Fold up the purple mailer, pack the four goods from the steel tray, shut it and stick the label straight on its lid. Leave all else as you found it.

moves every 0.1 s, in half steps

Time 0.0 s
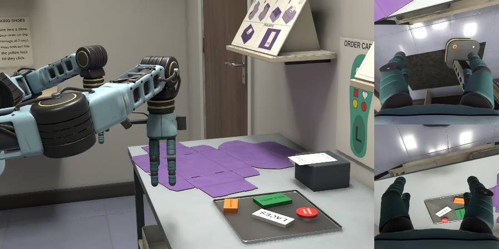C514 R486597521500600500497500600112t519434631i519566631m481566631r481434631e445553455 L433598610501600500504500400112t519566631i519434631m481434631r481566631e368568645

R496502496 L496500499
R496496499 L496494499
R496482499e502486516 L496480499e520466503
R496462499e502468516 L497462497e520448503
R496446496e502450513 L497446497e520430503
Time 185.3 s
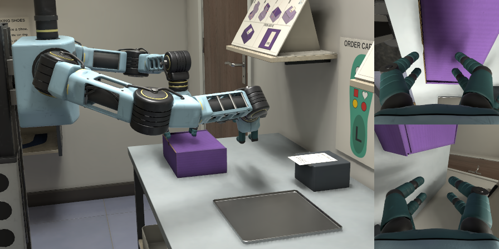C514 R541601625499552586486415551045t519469631i519530631m481530631r481470631e475566537 L493606640499600499597501524066t519541631i519460631m481459631r481541631e450559704

R517486455525540486500t500499500 L532480568490500504500t500496500i500503500m500503500r500497500
R515488456525542488500 L533480569490500504500t500495500i500508500m500508500r500493500
R515490456524544490500 L535480568490500504500t500497500i500504500m500503500r500496500
R515494453521546493500 L535480568492500503500t500495500i500507500m500507500r500493500
R515498453520546494500 L533480569492500503500t500488498i500517497m500517497r500483497
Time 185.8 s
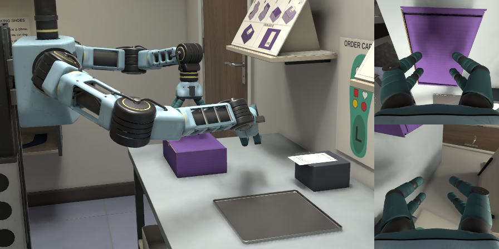C514 R546598617526538589492409541046t519469631i519531631m481531631r481469631e466569523 L499602652496600492597505524055t519536631i519465631m481464631r481535631e447558712

R515500453518546496500 L533480569492500503500t500497500i500504500m500504500r500496500
R517500455518546498500 L532480568490498504500t500491499i500513498m500513498r500486498
R515502456517546500500 L533480569490498504500t500500501i500496501m500497501r500503501
R517502457514548500500 L532482565492498503500r500504501
R517502457514548500500 L523488548493500501500
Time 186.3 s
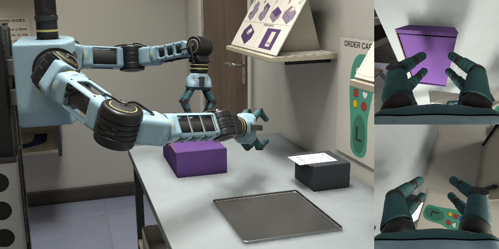C514 R551598606557527578504405530046t519469631i519531631m481531631r481469631e459568516 L507597666493599485596510524041t519529631i519472631m481472631r481528631e445556716

R517500457514548500500m500499500r500501500
R517502457513548501500t500504499i500494499m500494499r500506499 L500498511t500501500
R517506457511548503500t500503500i500497500m500497500r500502500 Lm500499500
R518510456510550504500t500505500i500492499m500493499r500507499
R517516457509550506500t500502501i500499501m500499501r500501501
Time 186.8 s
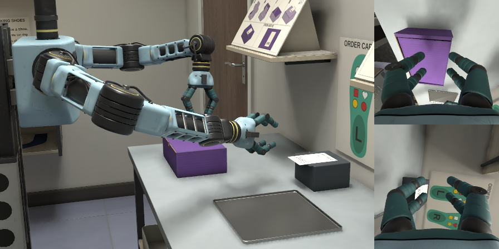C514 R556599598579521557514403518037t519473631i519526630m481526631r481474631e459560513 L508597669493598484597510524044t519530631i519470631m481470631r481530631e445555717

R518518459506550506500t500503499i500495499m500494499r500506499
R517520460504550507500t500499500i500501500m500500501r500499500
R517518460503550508500t500503499i500495499m500495499r500505499
R515518462503548508500t500501501i500501501m500502501r500499501
R510512473503536506500m500502500
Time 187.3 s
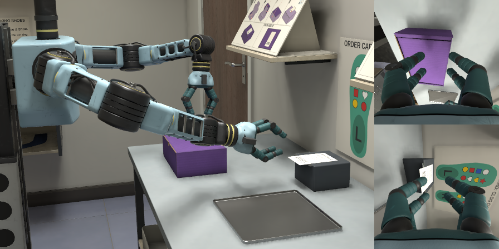C514 R560603589593524529523403508032t519475631i519524631m481524631r481476631e462559516 L508597669493598484597510524044t519530631i519470631m481470631r481530631e445555717

hold
hold
hold
hold
R503522503
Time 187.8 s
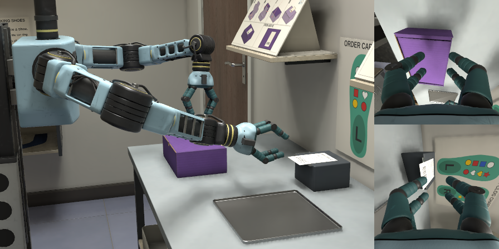C514 R561603587594525523524403506034t519475631i519525631m481526631r481475631e463559517 L508597669493598484597510524044t519530631i519470631m481470631r481530631e445555717

R509544503e527520535
R514562503
R517564505500502500500t500501500i500499500m500499500r500502500
R526552505t500504499i500493498m500494499r500507498
R534534508t500503500i500497500m500496500r500503500
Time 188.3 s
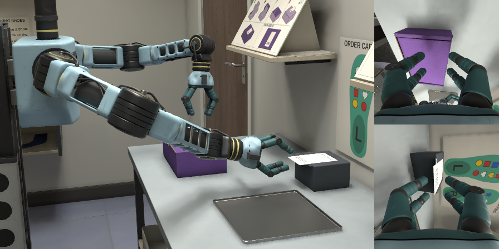C514 R564613588594525523524403506031t519476631i519523631m481524631r481477631e467564522 L509597669493598484597510524044t519530631i519470631m481470631r481530631e445555717

R543520511t500503499i500496499m500496499r500504499
R544514512t500499500i500501500m500501500r500499500
R531508508t500500501i500501500m500500501r500499500
Rt500500501i500501501
hold
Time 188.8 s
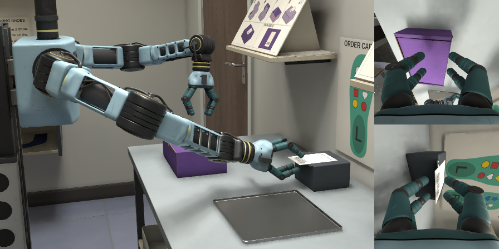C514 R572616590594525522524403506027t519478631i519522631m481522631r481479631e470566528 L509597669493598484597510524044t519530631i519470631m481470631r481530631e445555717

Rt500506500i500496501m500495500r500504501
Ri500495500m500494500
Rt500506500i500494500m500494500r500504501
R499500501t500506500i500494500m500494500r500505500
Rt500506500i500495500m500494500r500506500
